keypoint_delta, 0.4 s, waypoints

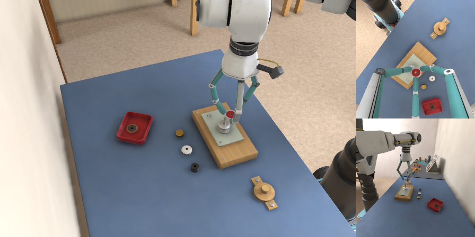R 139 640 590, 0 100 -1, -86 0 -51, 27, tips 0 -19 198, 18 10 199, -18 11 199. Camera 759, 0 75 67, 100 0 0

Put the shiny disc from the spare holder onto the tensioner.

R490513519487499495512499510t500509498i487492496m514493495
